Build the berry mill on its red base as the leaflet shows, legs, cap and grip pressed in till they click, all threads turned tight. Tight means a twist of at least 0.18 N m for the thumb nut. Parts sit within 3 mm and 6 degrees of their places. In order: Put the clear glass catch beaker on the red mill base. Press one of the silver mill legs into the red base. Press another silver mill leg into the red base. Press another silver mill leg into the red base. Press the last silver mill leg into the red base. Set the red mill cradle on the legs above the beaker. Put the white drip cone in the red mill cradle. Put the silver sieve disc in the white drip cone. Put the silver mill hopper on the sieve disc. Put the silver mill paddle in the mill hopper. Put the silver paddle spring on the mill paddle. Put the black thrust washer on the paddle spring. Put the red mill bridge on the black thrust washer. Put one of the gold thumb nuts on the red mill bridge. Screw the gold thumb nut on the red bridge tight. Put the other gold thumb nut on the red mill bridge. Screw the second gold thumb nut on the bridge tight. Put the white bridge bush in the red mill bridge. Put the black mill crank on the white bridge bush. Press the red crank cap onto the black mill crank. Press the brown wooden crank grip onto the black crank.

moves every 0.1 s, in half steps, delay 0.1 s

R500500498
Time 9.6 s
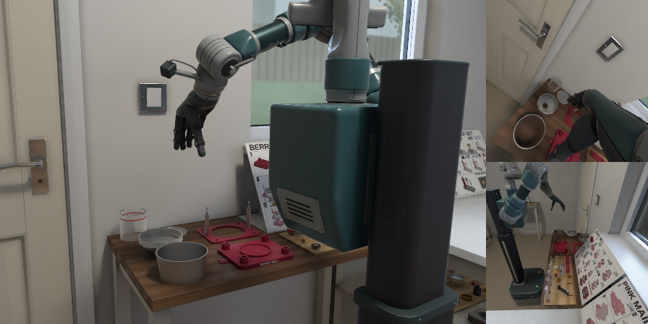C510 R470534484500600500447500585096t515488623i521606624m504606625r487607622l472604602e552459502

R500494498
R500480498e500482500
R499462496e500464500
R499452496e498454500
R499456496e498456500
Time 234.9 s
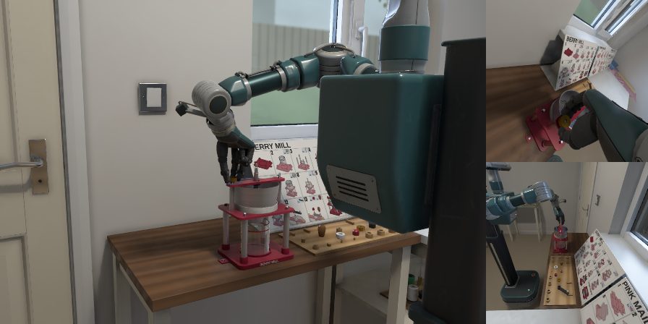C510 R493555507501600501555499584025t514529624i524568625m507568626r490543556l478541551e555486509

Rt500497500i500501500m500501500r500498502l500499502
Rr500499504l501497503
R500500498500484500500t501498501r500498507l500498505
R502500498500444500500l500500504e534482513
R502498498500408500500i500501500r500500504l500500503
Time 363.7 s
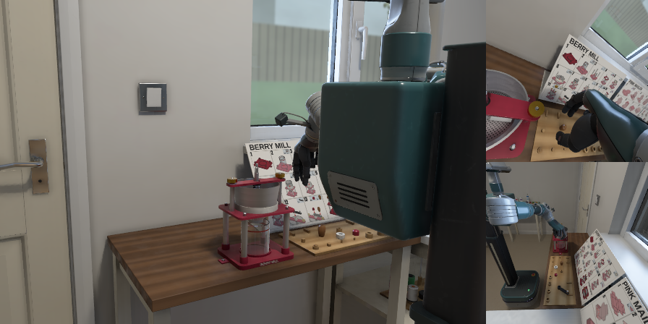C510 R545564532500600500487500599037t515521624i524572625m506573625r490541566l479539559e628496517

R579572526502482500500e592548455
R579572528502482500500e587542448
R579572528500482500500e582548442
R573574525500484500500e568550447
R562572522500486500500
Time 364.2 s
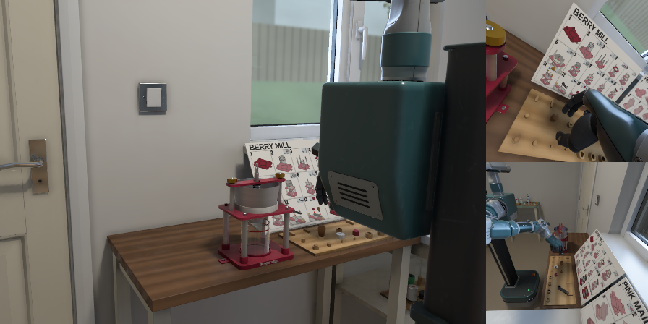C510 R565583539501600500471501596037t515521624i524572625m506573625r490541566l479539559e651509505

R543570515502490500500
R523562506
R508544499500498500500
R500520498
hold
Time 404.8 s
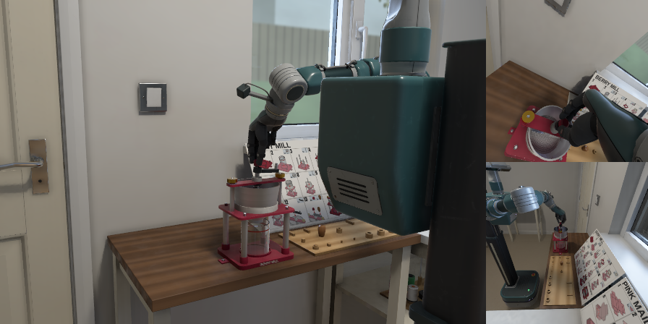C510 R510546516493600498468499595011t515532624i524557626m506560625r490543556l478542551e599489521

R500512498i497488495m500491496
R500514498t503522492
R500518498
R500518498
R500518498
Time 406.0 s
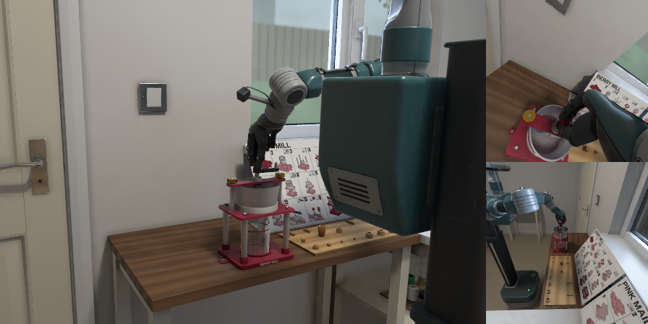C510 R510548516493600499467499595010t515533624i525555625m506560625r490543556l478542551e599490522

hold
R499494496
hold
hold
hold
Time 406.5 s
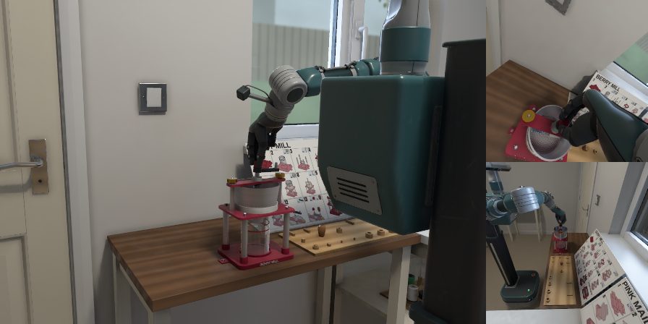C510 R510547516494600498468500595010t515533624i525555625m506560625r490543556l478542551e599489521

Rt502512496i498495498m500495498
Rt500499500i500499500m500499500
Ri500501500m500501500
Rt500499500i500501500m500502500
Rt500499500i500502500m500503500
Rt500498500i500502500m500503500
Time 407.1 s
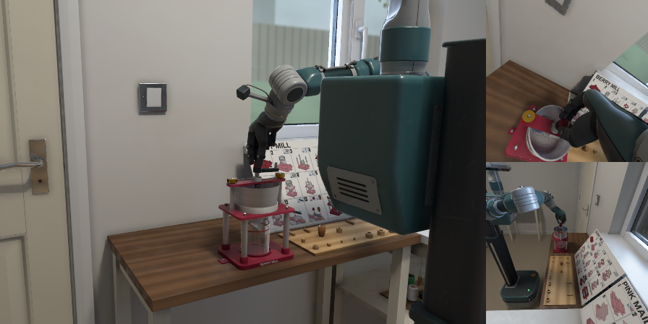C510 R510547516493600498468499595015t515530625i525557626m506562626r490543556l478542551e599489521

Rt500492499i499512499m500508499r500498504l500499503
Rt500491500i499513500m500509500r500499503
Rt500494500i499511500m500506500r500498507l501498506
Rr500500504l500499504
Rr500500504l500500503
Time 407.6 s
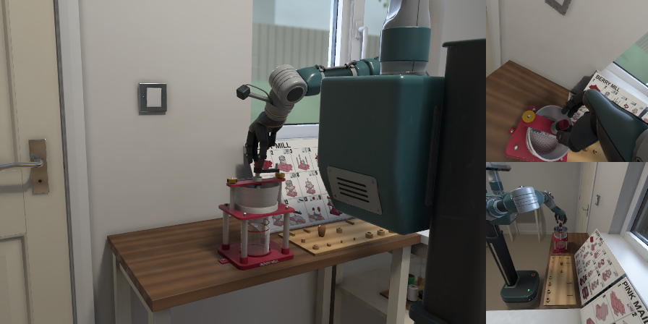C510 R510547516493600498468499595034t515522624i524571626m506571625r490541561l479540555e599489521

Rr500500502l500500502
Rr500500502
hold
Rr500499501l500500501
Rr500499501
R502482500
R509450503r500499501l501499501
R527450514
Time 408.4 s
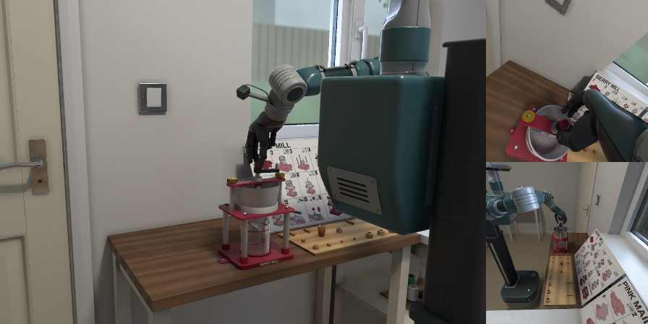C510 R510546516494600498468500595034t515522624i524571626m506571625r490541565l478540559e600488521

R555486530502498498500
R576528545e588526494
R583546550501498496500e594534491
R581548548e593540487
R578548546501498496500e589544484
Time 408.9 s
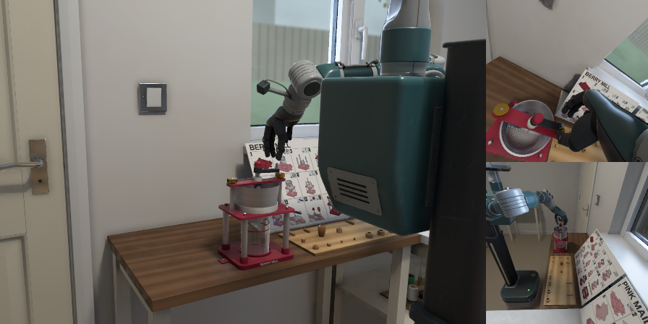C510 R524545525495600499467499594034t515522624i524571626m506571625r490540566l479539560e616490519

R578548546501498496500e585538476
R580548546501498496500
R580548546
R578550546502498498500
R572560545501498496500
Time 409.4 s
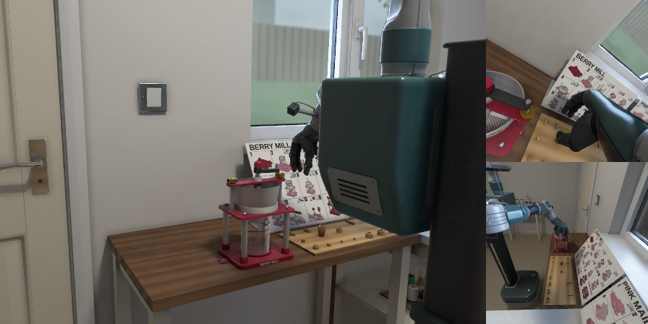C510 R545557537498600499465500594034t515522624i524571626m506571625r490540566l479539560e638501513

R565570540
R551582530502500498500e535526478
R538592520
R522594511
R513594504
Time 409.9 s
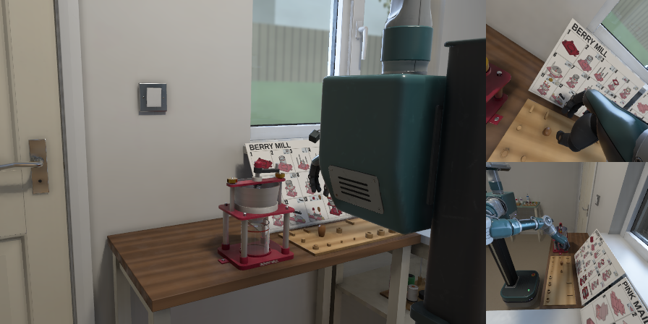C510 R560576547500600500464500593034t515522624i524571626m506571625r490540566l479539560e649508507

R504580499
R500566498
R497542496
R499518496
R499502496
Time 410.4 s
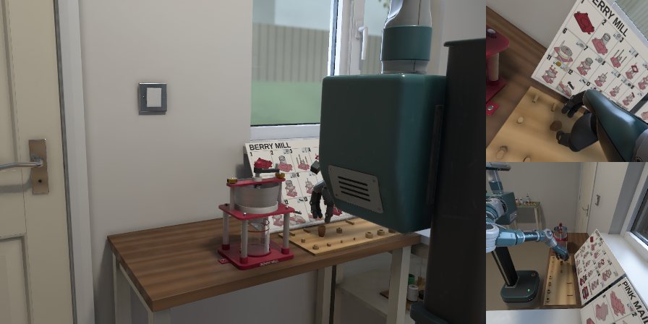C510 R561595547500600500464500593034t515522624i524571626m506571625r490540566l479539560e646515509

R500498498
hold
hold
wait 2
R500512498
R500524498
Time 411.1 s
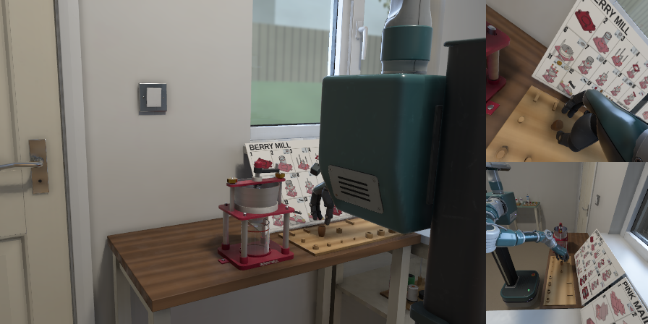C510 R561595547500600500464500593034t515522624i524571626m506571625r490540566l479539560e646515509

R500528498
R500522498e493502505
R499512496
hold
hold
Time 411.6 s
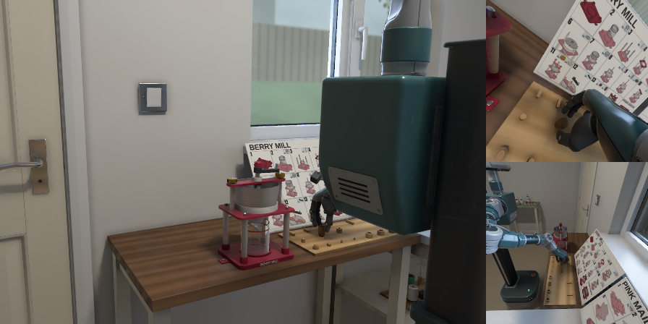C510 R562601548500600500464500593034t515522624i524571626m506571625r490540566l479539560e645517510

R500500498
hold
Rt500505500i500493500m500495500
hold
Rt500505500i500493500m500495500
Rt500505500i500493500m500495500
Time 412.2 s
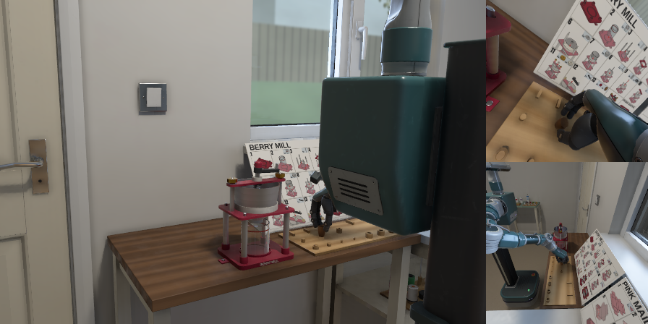C510 R562601548500600500464500593025t515526624i524565626m506567625r490540566l479539560e645517510

Rt500505500i500493500m500495500
Ri500493499m500495500
Rt500499500i499498499m500495500
Ri499499499m500495500
Rm500497500
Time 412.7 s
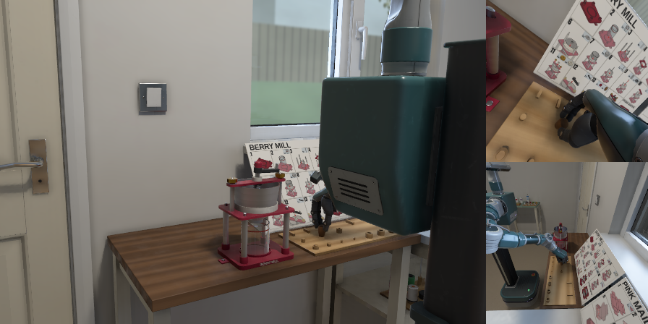C510 R562601548500600500464500593017t514528625i524560626m506560626r490540566l479539560e645517510

Rt501509498i500496499m500499499
Rt501514497i499494498m500498498r500500497l500500498
Rl501500497
Rt501511497i499494498m500496498r500500497
Ri499493498r500500497l501501497
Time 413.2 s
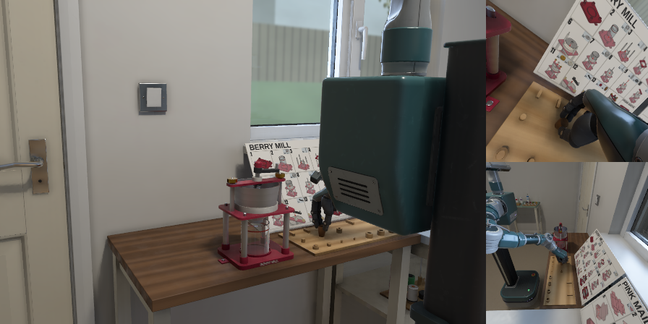C510 R562601547500600500464500593015t514530624i524560625m506560625r490540563l479539557e645517510

Rr500500497
Rr500500497l500500498
Rr500500497l500500498
Rl500500498
R497486496t502511497m500495498r500501497l500501498
R497460496l500501498
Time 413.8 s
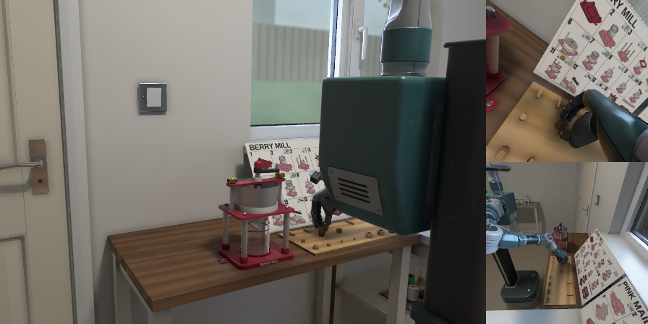C510 R562601548500600500464500593015t514530624i524559626m506560625r491540559l479540554e645517510

R489434492502498500500i498493498
R473416482r499501499l500501499
R457408472t501512497i498492498
R448406466t502513497r499502499l500501499e472462517
R444410464498498498500m500494497
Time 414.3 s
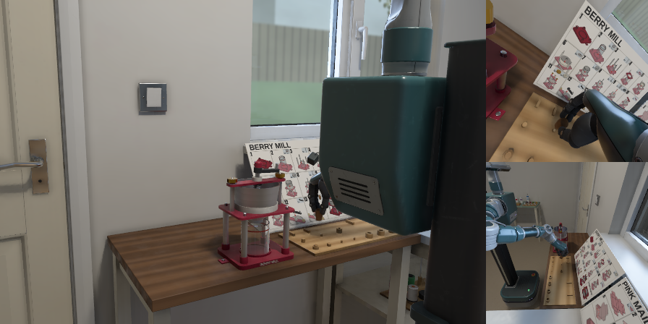C510 R557585545500600501463499593014t514530624i524559626m506560625r490541557l479541551e645512510

R444410464
R446412464500498500500t502513496
R446410464500498500500
R443410462e452452516
R443410462500498500500e449446512
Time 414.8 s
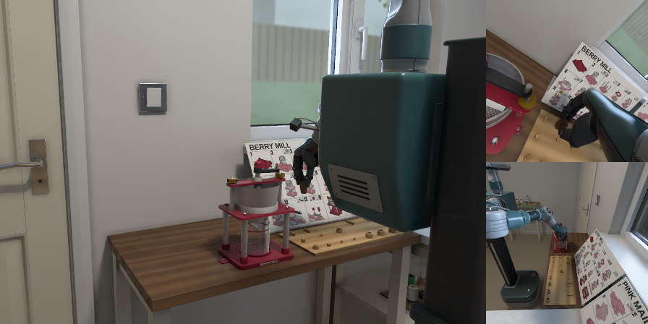C510 R543563536500600500462500593014t514530624i524559626m506560625r490542556l478542551e636503515

R443410462
R446410464500498500500
R446416464
R448424466500498498500
R457456472
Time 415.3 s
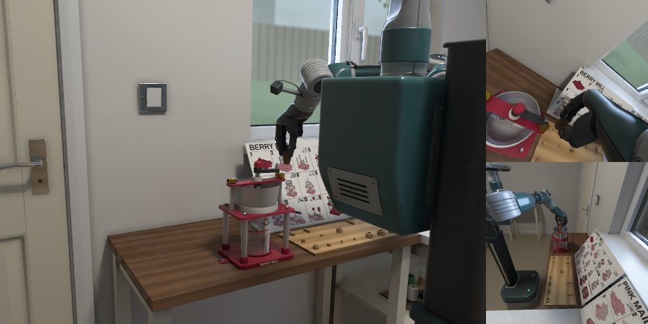C510 R529540528500600500461500592014t514530624i524559626m507560625r490542556l478542551e622490518

R473502482
R491528491e493506505
R497522496
R500504498500500502500
hold
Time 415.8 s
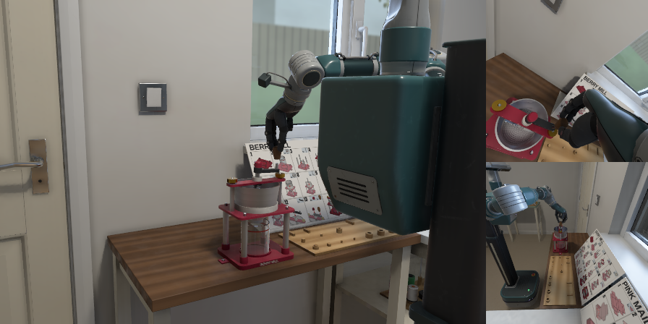C510 R523538524501600500460500592014t514530624i524559626m507560625r490542556l478542551e615487519

hold
hold
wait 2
R502508498501500504500
R504514499501500508500
R504514499
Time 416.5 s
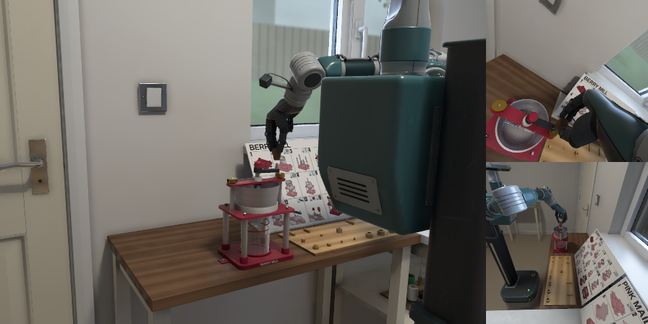C510 R524539524499600500460499592014t514530624i524559626m507560625r490542556l478542551e615487519

R502506498501500504500
R497504496
R497506496
R497508496
R500508498
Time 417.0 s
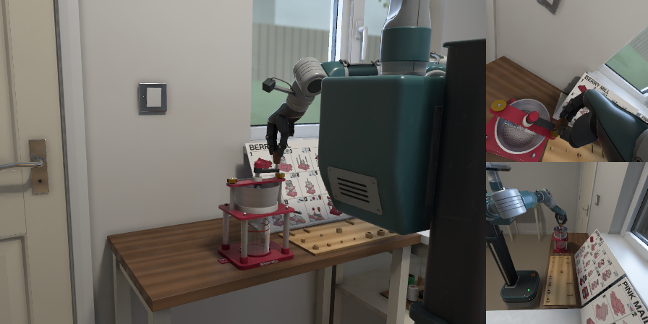C510 R524542525496600501460498592014t514530624i524559626m507560625r490542556l478542551e617490519

R500506498
hold
Ri499492497m499495498r500501500
hold
hold
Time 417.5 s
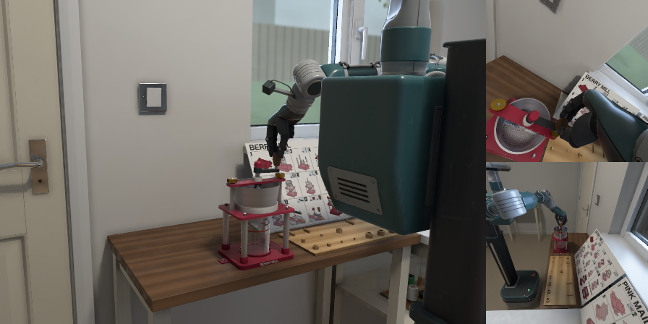C510 R524543525496600501460498592014t514530624i524559626m506560625r490543556l478542551e617490519

R499504496t503517495i498490496m500493497
R499508496t503518494
R499510496t503519494i497489496m500492497
R500510498
R499512496
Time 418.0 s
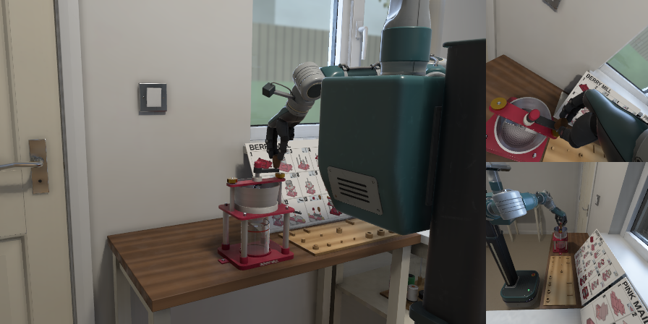C510 R524544525496600501460498592013t514531624i525559626m506559625r490543556l478542551e617491519

R499514496
R497516496
R497520496
R497522496
R499524496
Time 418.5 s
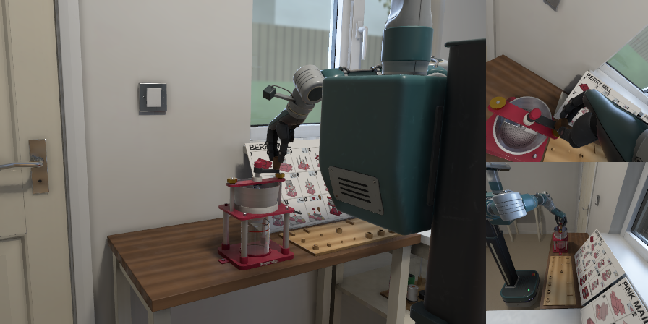C510 R524546525495600502460497592013t514531624i524559626m506559625r490543556l478542551e617492520

hold
hold
hold
R499512496
R499504494
hold
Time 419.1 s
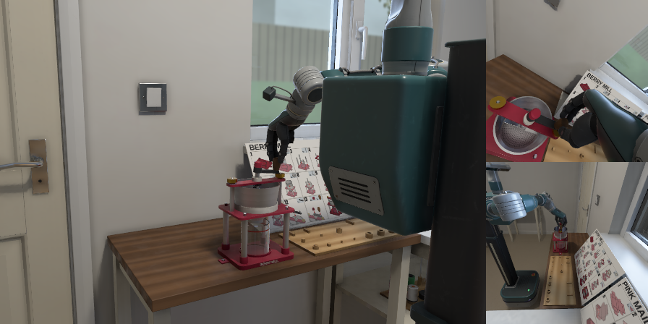C510 R524546525495600501460497592013t513531624i524559626m506559625r490543556l478542551e617492520

R499504494
hold
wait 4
R497500492503500493500
R496494488508500489500e478480500
R494490487510500486500e471474498
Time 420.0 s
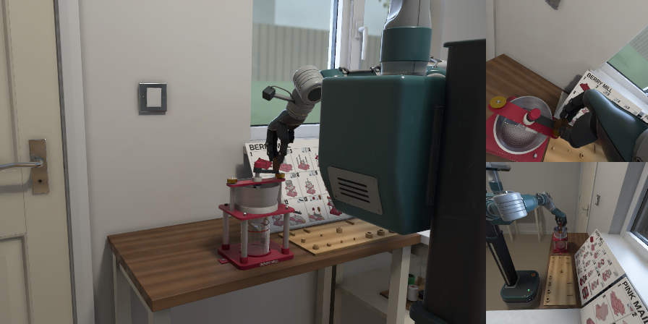C510 R524546525497600501460497592013t513531624i524559626m506559625r490543556l478542551e616492520

R494488487510500486500
R494492489508500489500
R493492491506500489500
R491494493506500489500
R491494493506500489500t502520494m500492496
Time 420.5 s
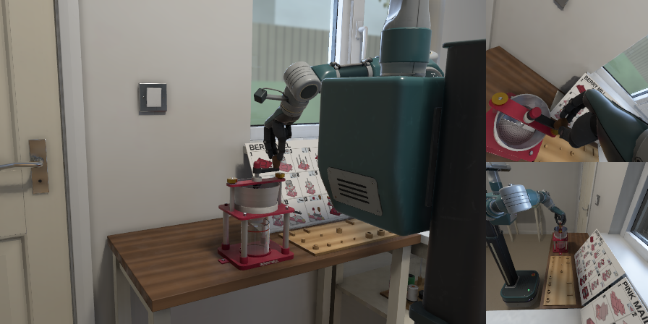C510 R523544523507599509460495592013t514531624i524559626m506559625r490543556l478542551e609486520

R493496493
hold
hold
hold
R502502498498500502500t501515495i498491497m500493497
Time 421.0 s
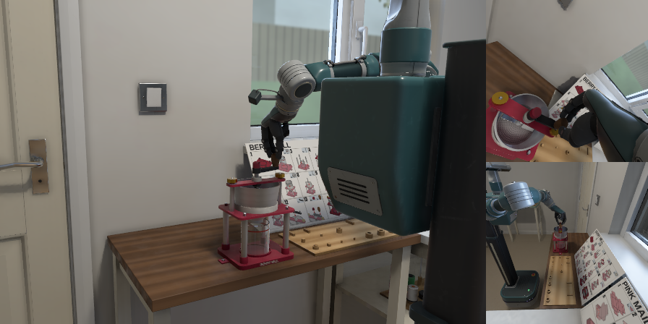C510 R522543523512599512460494591013t514531624i524559626m506560625r490543556l478542551e605485520

R506504499495500507500t501511497i499493498m500495498
R509506503494500513500t501509497i499494498m500496498
R509508503492498513500t501507499i499495499m500497499l500500501
R506506501495498509500t500506499m500498499r500499501
Rt501505499i499496499r500499502l501499502
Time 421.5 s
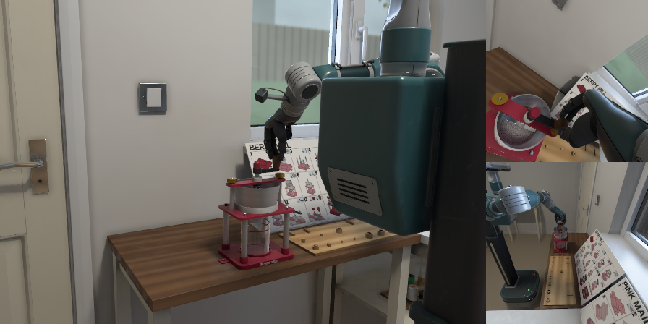C510 R524544523504600507460495591014t514530625i525559626m506560625r490543556l478542551e611488520

Rr500499503l501499502
Rr500499503l501499502
Ri499497499m500499499l500499502
hold
Rt500503500i500499500m500499500
